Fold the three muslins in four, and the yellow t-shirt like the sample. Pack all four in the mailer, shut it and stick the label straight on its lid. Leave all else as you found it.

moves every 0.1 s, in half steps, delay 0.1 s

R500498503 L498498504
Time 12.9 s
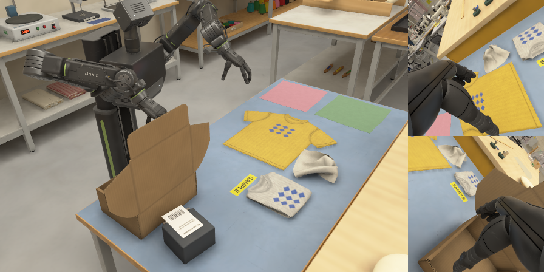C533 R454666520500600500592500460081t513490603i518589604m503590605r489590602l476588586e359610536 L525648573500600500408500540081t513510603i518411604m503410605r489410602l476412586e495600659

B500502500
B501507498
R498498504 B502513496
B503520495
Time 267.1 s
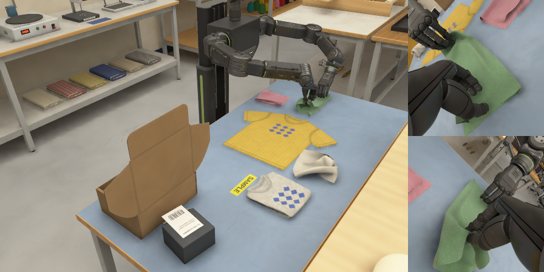C533 R620710644500600500565500576000t511531604i521538604m504541606r489538603l477540592e534653624 L648720675500600500566500575022t513479605i518444605m504444605r489443602l477442592e652666763

L494506497i500504500m500505500r500504500l500505500
Lt500499500i500504500m500505500r500504500l500505500
L494506497i500505500m500505500r500504500l500505500
L494504497i500505500m500505500r500504500l500505500
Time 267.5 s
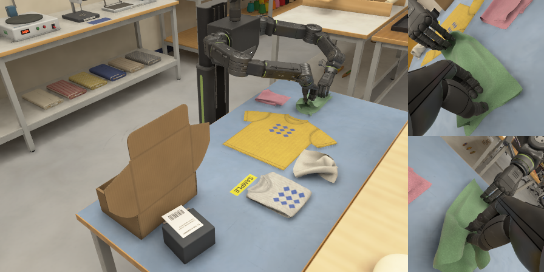C533 R620710644500600500565500576000t511531604i521538604m504541606r489538603l477540592e534652624 L647720674500600500566500575015t512477605i518449605m504451605r489449602l477449592e652666762

Li500505500m500505500r500504500l500506500
L497506500i500506500m500505500r500504500l501506500
Li500506499m500506499r500505500l501506500
Li500507498m500506499r500505500
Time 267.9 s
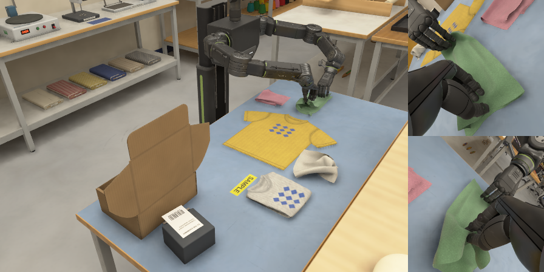C533 R620710644500600500565500576000t511531604i521538604m504541606r489538603l477540592e534652624 L647720674500600501566500575013t512480605i518453606m504456606r489453602l476455592e652666762

Lt500491498i500504498m500501499r500507500
Lt501484496i499505498m500501499
Lt502479494i499507497m500502498
Lt502482494
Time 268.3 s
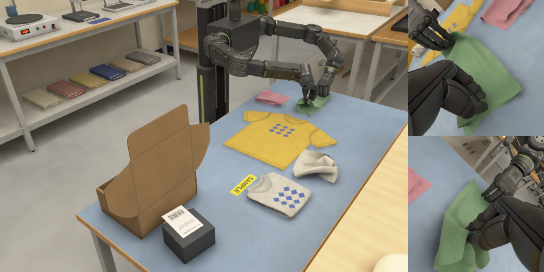C533 R620710644500600500565500576000t511531604i521538604m504541606r489538603l477540592e534652624 L647720674500600501566500575000t512473604i517461604m503460604r489461602l477460592e652666762

Li500506498
Li499507497m500502499
Lm501503499
Lt503487495i499508496m501504499
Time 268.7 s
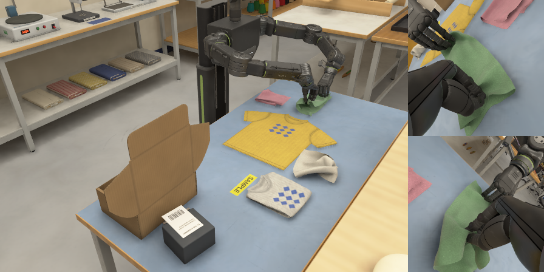C533 R620710644500600500565500576000t511531604i521538604m504541606r489538603l477540592e534652624 L647720674500600500566500575000t512467602i518462604m503461603r489462602l477460592e652666762

hold
hold
hold
R499498501499500499500 L498498504
L503492506
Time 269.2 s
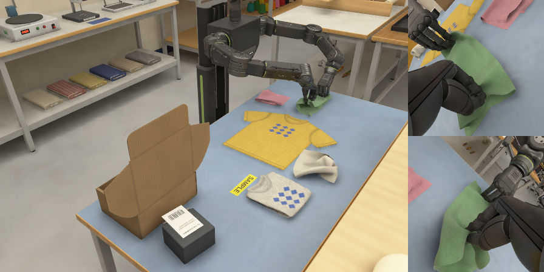C533 R620710644500600500565500576000t511531604i521538604m504541606r489538603l477540592e534652624 L647720674500600500566500575000t512466602i518462604m504462604r489462602l477460592e652666762

R500496503 L504486507
R498494504 L504478507499498499500
R498490504 L503472509
L503474509
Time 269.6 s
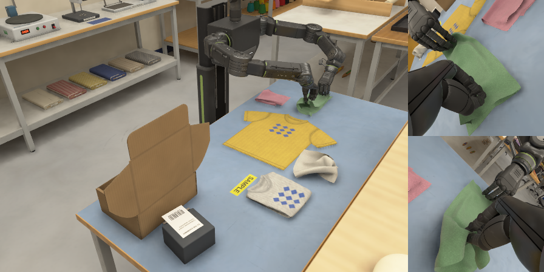C533 R620710644500600500565500576000t511531604i521538604m504541606r489538603l477540592e534652624 L647718675500600500566500575000t512466602i519461604m504462604r489462602l477460592e652666763

R499494501
Li498507497m500502499r500498500l500499500
R499498501 Lm500501498r500496500l500496500
Lt501494498i498504498m500499499
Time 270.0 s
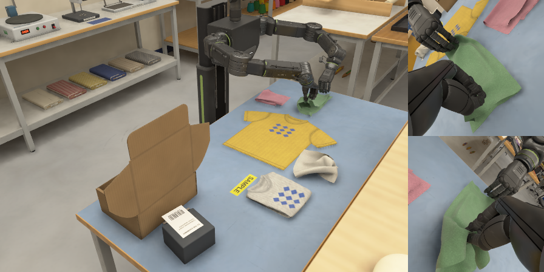C533 R620709645500600500565500576000t511531604i521538604m504541606r489538603l477540592e534652624 L648715675500600500565500576000t512465602i518460605m504462604r489461602l477460592e652664764

Lt501502501i499501499m499498500
Lt500502501i500501500
Li501501500
Lt501500500i500501500
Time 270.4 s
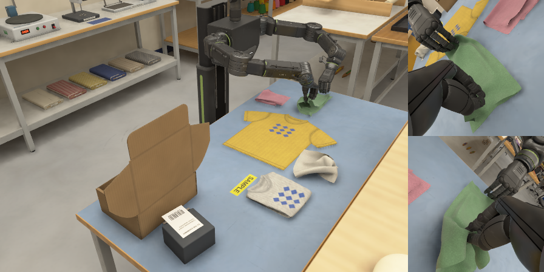C533 R620709645500600500565500576000t511531604i521538604m504541606r489538603l477540592e533652623 L648715675500600500565500576000t512468603i518459605m503460604r489458602l477456592e652664764

Lt501496499i500503499m500501500
L497502503t502489496i499507497m501502499
L496506504t502486494i499509496m501503498
L496512504t501494498i499504498m500501499
L494514505t501501501i499500500m500499501
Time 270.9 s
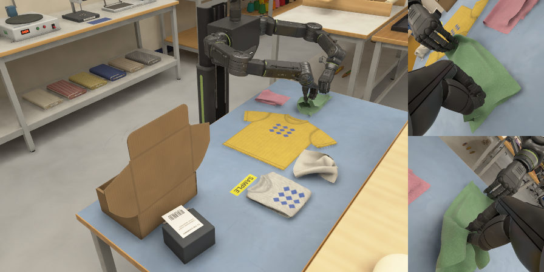C533 R620709645500600500565500576000t511531604i521538604m504541606r489538603l477540592e533652623 L648716676500600500565500576000t512465603i518461605m504460604r489458602l477456592e652665764

L493514504t501502501
L494510503t501501500
L496506501m500501500
L497502503t501499500
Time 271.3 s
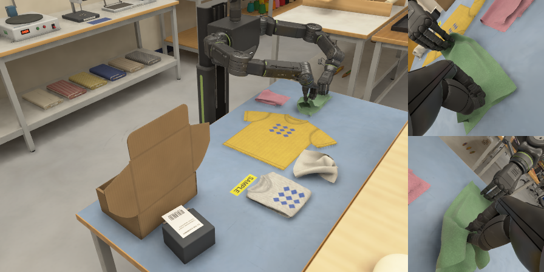C533 R620709645500600500565500576000t511531604i521538604m504541606r489538603l477540592e533652623 L647718676500600500565500576000t512468603i518459605m504459605r489458602l477456592e652666765

hold
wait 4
L499500501
L499502501
L499504501
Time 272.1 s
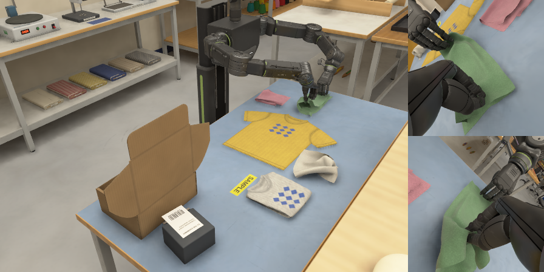C533 R620709645500600500565500576000t511531604i521538604m504541606r489538603l477540592e533652623 L647719676500600500565500576000t512468604i518459605m504460605r489458602l477456592e652666765

L497504500
L497504500
L499504501
Lt501495498i499506498m500504499r500504500l500504500
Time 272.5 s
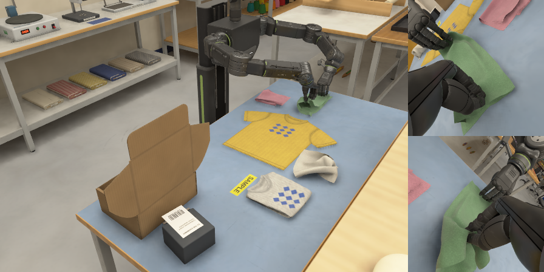C533 R620709645500600500565500576000t511531604i521538604m504541606r489538603l477540592e533652623 L647720676500600500565500576000t512468604i518459605m504460605r489458602l477456592e652667765

Lt502488495i499509496m500505498
Lt502486494i499510495m500505498
hold
Li499509496
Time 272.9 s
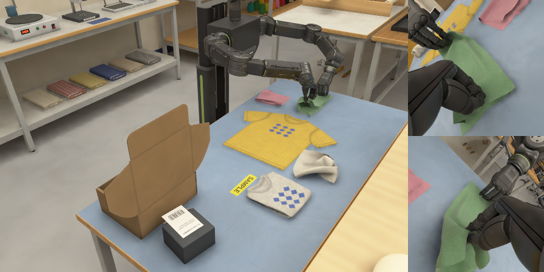C533 R620709645500600500565500576000t511531604i521538604m504541606r489538603l477540592e533652623 L647720676500600500565500576000t511466603i518461604m503462604r489462602l477460592e652667765

hold
hold
R496500501 Lt503488495m501504498
R491500503
R486500505
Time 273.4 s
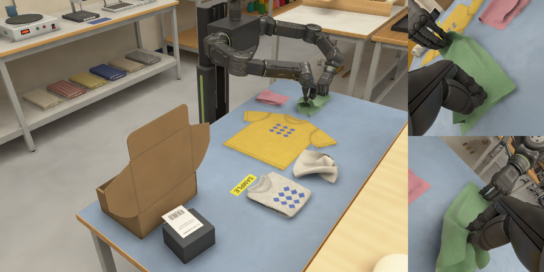C533 R620709645500600500565500576000t511531604i521538604m504541606r489538603l477540592e533652623 L647720676500600500565500576000t512464602i520463604m503463604r489462602l477460592e652667765

R479500506
R474500508
R473502506
R472504502
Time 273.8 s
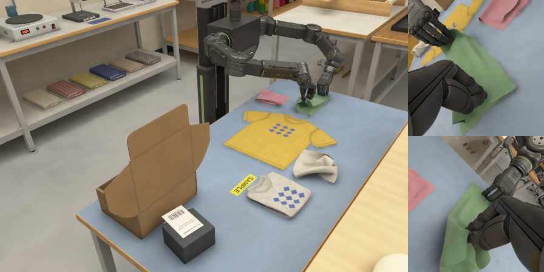C533 R616709645500600500565500576000t511531604i521538604m504541606r489538603l477540592e530652622 L647720676500600500565500576000t512464602i520463604m503463604r489462602l477460592e652667765

R473506498
R475508491498500504500
R479510487494500508500
R482510484490500510500
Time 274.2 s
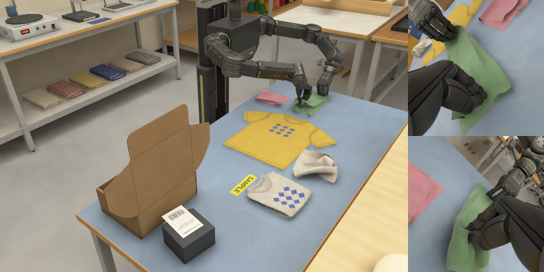C533 R612710645500600499565501576000t511531604i521538604m504541606r489538603l477540592e526652621 L647720676500600500565500576000t512464602i520463604m503463604r489462602l477460592e652667765

R485510484490500510500
R486508488493500507500 Li496508496m501504498
R489508491494500505500
R492504494
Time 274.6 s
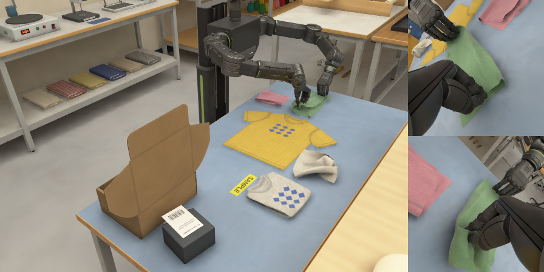C533 R609712642494600494565508575000t511531604i521538604m504541606r489538603l477540592e526651621 L647720676500600500565500576000t512463602i519462604m503463604r489462602l477460592e652667765

Li499511495
hold
hold
R499500501
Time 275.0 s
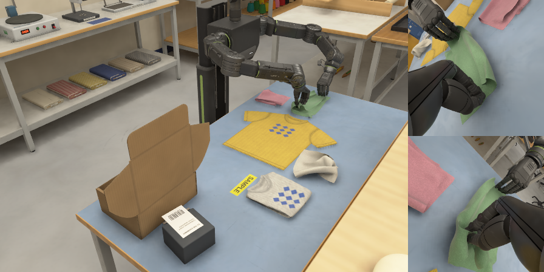C533 R608713641493599493565510575000t511531604i521538604m504541606r489538603l477540592e526651621 L647720676500600500565500576000t511464602i517461604m503463604r489462602l477460592e652667765

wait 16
R496498504
R493500510
R490500515500500497500e493496498 L499500501501502501500
R487500518e490494498
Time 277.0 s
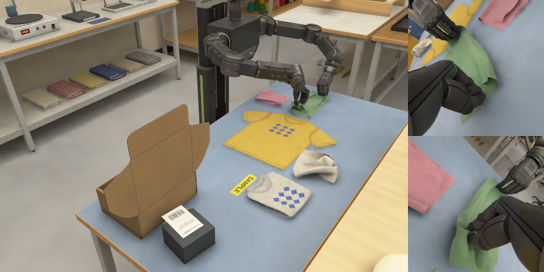C533 R608713642493599493565510575000t511531604i521538604m504541606r489538603l477540592e525651621 L647720676500600500565500576000t511464602i517462604m503463604r489462602l477460592e652667765

R485500519503500497500e490496498
R485500519 L499502501
R488500517503500497500
R488500514 L499502501
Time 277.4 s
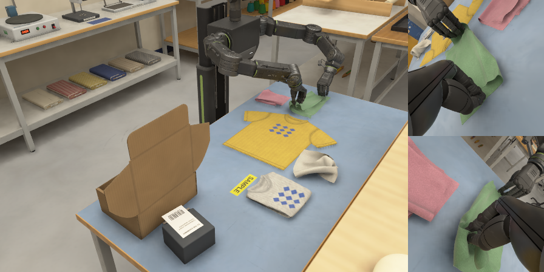C533 R606713645495600494565508575000t511531604i521538604m504541606r489538603l477540592e523650621 L647720676500600500566500575000t511464602i517462604m503463604r489462602l477460592e652667764

hold
hold
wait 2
Rt504518493i496493497m500494497r500501500l500501500
Rt503508497i497501500m499502499r500507501l499504500
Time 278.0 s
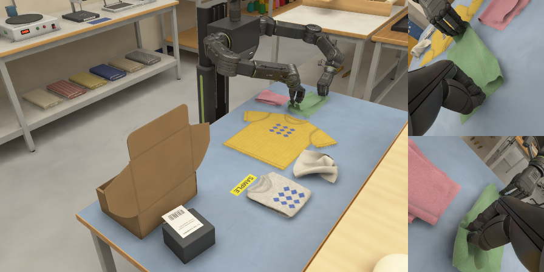C533 R604714646496600494565507575000t511531604i521538604m504541606r489538603l477540592e522650620 L647720676500600500566500575000t511464602i517462604m503463604r489462602l477460592e652667764

Rt502494500i498514502m499514500r498518501l498517501
Rt502486500i498523501m500518500r500521500l499521500
Rt501484500i499521500m500514499r500514500l501517500
Rt500490500i498513499m500509499r501508499
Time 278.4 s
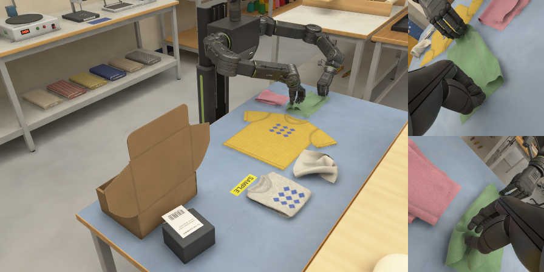C533 R604714646496600494565507575019t513523604i519554606m503556606r488557603l475558593e522650620 L647720676500600500566500575000t511464602i517462604m503463604r489462602l477460592e652667764

Ri499505500m500504500r501504499l501504499
Rl501502499
hold
hold
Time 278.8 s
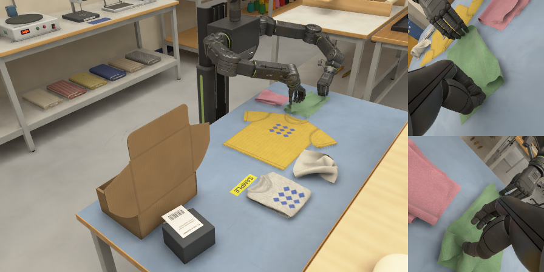C533 R604714646496600494565507575033t513516604i518562606m503562605r490562602l477564591e522650620 L647720676500600500566500575000t511464602i517462604m503463604r489462602l477460592e652667764

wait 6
R499486501501506499500 L499490501500494500500t503489496i499509496m501503499r500499500l500499500
R499472501504514496500 L500478503499486501500t503498499i500499499m500496500r499492501l499495500
R499460499506522495500 L503464503499478501500t502511502i501486502m500483502r499482502l497482501
R497456497507526493500 L503458503499472499500t502519502i501478501m500477502r499480500l499478500
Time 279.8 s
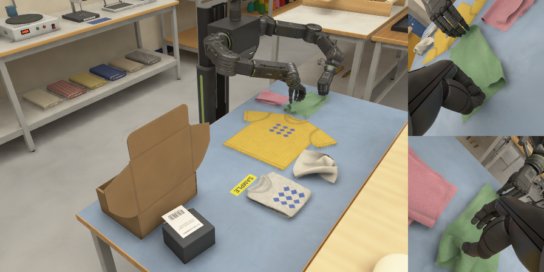C533 R604711646497600496569505572033t513516604i518562606m503562605r490562602l477564591e520649620 L647718676499600500562500579000t511465602i517460605m503460605r488457603l476457592e652666765

R499466496507532493500 L504466502499466499500m501485500r501488499l501484499
R502482493504534496500 L503478500500462500500i500488499m501490499r502492499l502492499
R506492489503536497500e490480501 L504486499500460500500r501495500l501496500e502480517
R509496486501538499500 L504490499500458500500i500498500e502478514
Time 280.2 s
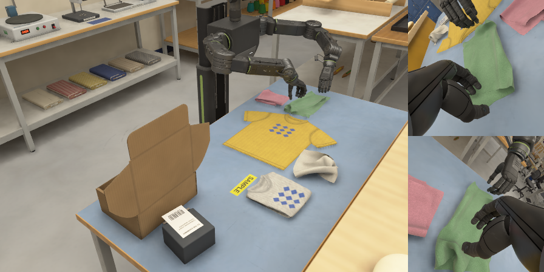C533 R605706645500600500582500557033t513516604i518562606m503562605r490562602l477564591e515647620 L648713676500600500544500590030t512482604i518439605m503440605r489440602l476437592e653663769

R510498482499538499500 L504492499500458500500e502476511
R513498479499536499500 L504492499500458500500
R516498474500536500500 L504492496500458500500
R518496472500538500500 L506492495499458499500
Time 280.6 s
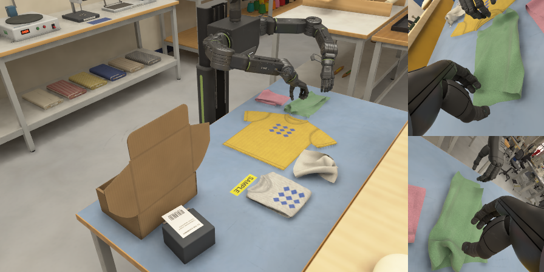C533 R607705642500600500593500536033t513516604i518562606m503562605r490562602l477564591e515643620 L649711676500600500519500598033t512483604i518438605m503438605r489438602l476435592e654658772

R518498472499538501500e515476505 L507494496499458499500
R516498474497538500500e520474506 L507494496500458500500
R516498476499536499500e520478506 L504496496500458500500
R515498478499536499500 L504498496500458500500
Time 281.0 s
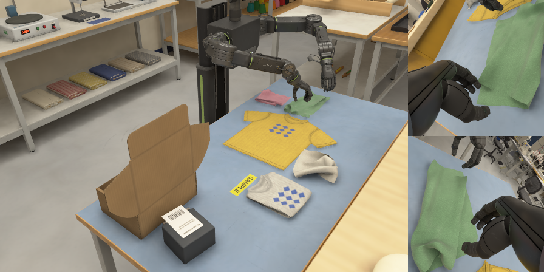C533 R610705636500600500599500513033t513516604i518562606m503562605r490562602l477564591e517639621 L650711675500600500492500600033t512483604i518438605m503438605r489438602l477435592e654655772

R513500479500536500500 L503498497499458499500
R512500481500538500500 L503498497499458499500
R510504482500538500500 L501500499500458500500
R512508483499536499500 L501502499500458500500
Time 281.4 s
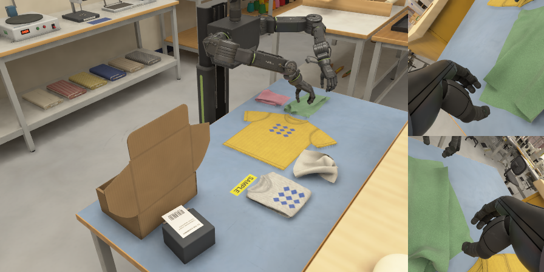C533 R613705632500600501599500490033t513516604i518562606m503562605r490562602l477564591e520637622 L651711674500600500467500594033t512483604i518438605m503438605r489438602l477435592e654655771

R512512483499536499500 L501502499500458500500
R510516485499536499500 L501504499500458500500
R510518485500536500500e530504505 L501506499500458500500
R509520486499536501500 L501508499500458500500
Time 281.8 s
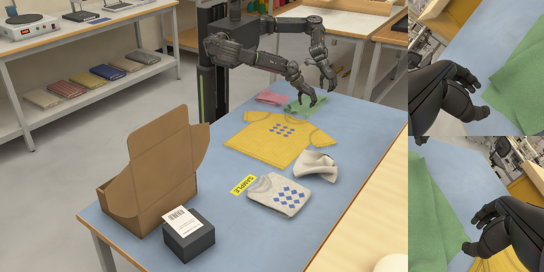C533 R615708629500600500595500468033t513516604i518562606m503562605r490562602l477564591e523637623 L652711673499600500443500582033t512483604i518438605m503438605r489438602l477435592e653656767

R507520488499534501500 L500508500500462500500
R506518492499532499500 L500506500500466500500
R504514493499526499500 L500504500501472499500e495496472
R503512494499520499500 L499504499500478497500
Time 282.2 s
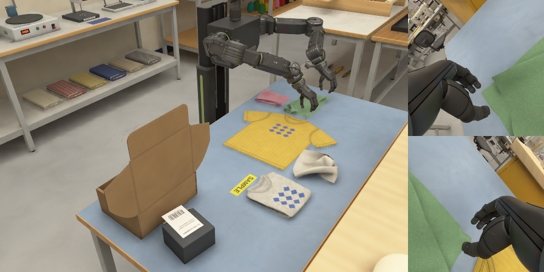C533 R617711627500600500587500450033t513516604i518562606m503562605r490562602l477564591e528638623 L652713673499600500427500568033t512483604i518438605m503438605r489438602l477435592e653657763

L499502501500486497500
Le499496493
L499498501500498500500
L499498501
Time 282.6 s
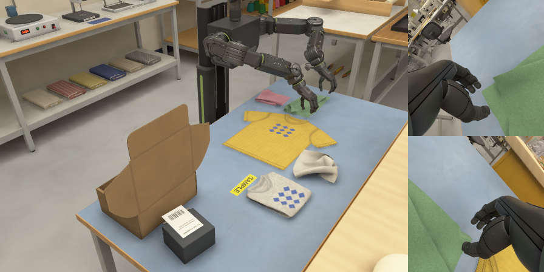C533 R617713626500600500582500443033t513516604i518562606m503562605r490562602l477564591e529640624 L652714673500600500420500560033t512483604i518438605m503438605r489438602l477435592e652656761

hold
hold
hold
L500500503
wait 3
R497504503500502500500 L497502500
R494508503501504501500 L497506497
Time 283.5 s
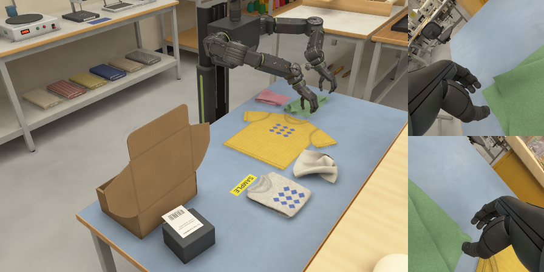C533 R617713626500600500582500443033t513516604i518562606m503562605r490562602l477564591e529640624 L652714673500600500420500560033t512483604i518438605m503438605r489438602l477435592e652656761

R490512504501506501500 L496512496
R489516502500506500500 L495514494
R487518504500506500500 L493516493
R487518504500508500500 L493516493
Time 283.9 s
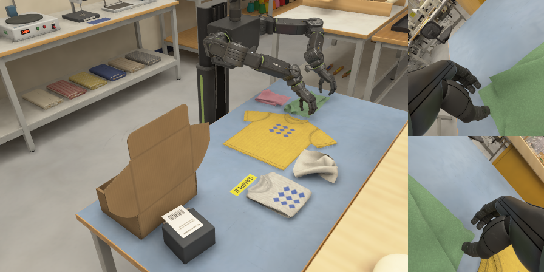C533 R616716626500600500580500440033t513516604i518562606m503562605r490562602l477564591e529641624 L652716672500600500420500560033t512483604i518438605m503438605r489438602l477435592e652657759

R489514505 L495514494
R490512504500506500500 L496510498
L497506500
hold
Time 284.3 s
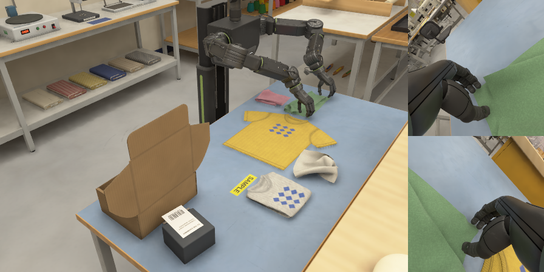C533 R614718627500600500578500437033t513516604i518562606m503562605r490562602l477564591e529642623 L651718671500600500420500560033t512483604i518438605m503438605r489438602l477435592e652659758

hold
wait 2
R499502501 L499502501
R499506501 L499506501
R499508501 L499508501
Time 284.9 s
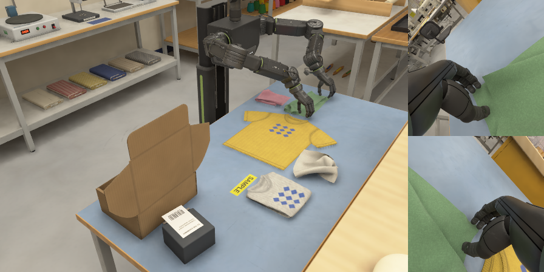C533 R614719627500600500578500437033t513516604i518562606m503562605r490562602l477564591e529643623 L651719671500600500420500560033t512483604i518438605m503438605r489438602l477435592e652659758

R500508503 L499508501
R500508503 L499508501
R499510501 L499510501
R499508501 L499512501
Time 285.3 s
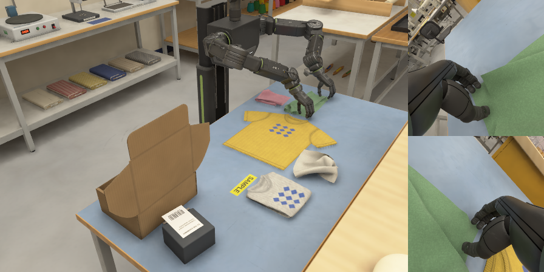C533 R614720627500600500577500437033t513516604i517562605m503561605r490562602l477564591e529644623 L651720671500600500420501560033t512483604i518438605m503438605r489438602l477435592e652660757

Ri500499500m500501500
L500510500
hold
L499508501
Rt500501501
Lt501500501
R499508501i501499500m500501501
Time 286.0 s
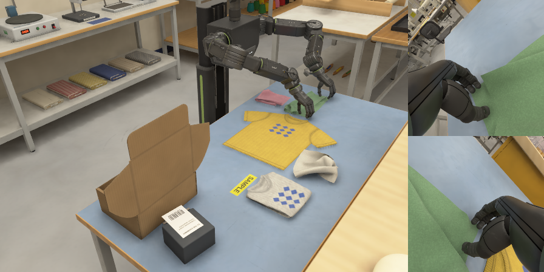C533 R614720627500600500577500437033t512516604i517562605m503562605r490562602l477564591e530644623 L651720671500600499420501560033t512484604i518438605m503438605r489438602l477435592e651660757

hold
Rt500504500i500497500m500498500r500497500l500497500 Lt501497500i500503500m500503500r500503500l500501500
Rt500506500i500495500m500495500r500495500l500495500 L500510500501500501500t500495500i500505500m500505500r500506500l500503500
Rr500495500l500495500 Li500505500m500505500
Rt501507499i500495500m500495500r500495500l500495500 L500508500t500495500i500505500m500505500r500506500l500504500
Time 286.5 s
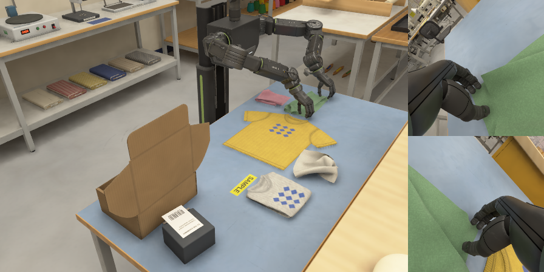C533 R614720627500600500577500437030t512518605i518559605m503560605r490560602l477561591e530644623 L651720671500600500420500560030t512483605i518440605m503440605r489440602l476437592e651660757

Rt501507499i500495500m500495500r500495500l500495500 Lt501494500i500505500m500505500r500506500l500504500
Rt501507499i500495500m500495500r500495500l500495500 Lt501494500i500505500m500505500r500506500l500505500
Rt500505500i500495500m500495500r500495500l500495500 Lt501493500i500505500m500505500r500506500l501506500
Rt500504500i500495500m500495500r500495500l500495500 L499510501t501498499i500505500m500505500r500506500l501506500
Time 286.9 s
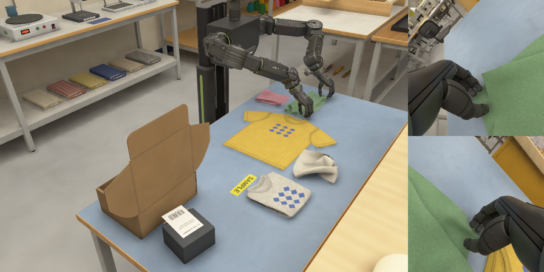C533 R614720627500600500577500437018t513524604i518554605m503554605r490553602l477555592e530644623 L651720671499600500420499560021t512480605i518446605m503446605r489448603l476442592e651660757

Rt500504500i500495500m500495500r500495500l500495500 Li500506500m500505500r500506500l500506500
Rt500505500i500494500m500495500r500495500l500495500 L499508501i500507499m500505500r500506500l500506500
Rt500505500i500494500m500495500r500495500l500495500 Li500502499m500505500r500506499l500506499
Rt500505500i500494500m500495500r500495500l500495500 Lm500505500r500506499l500506499
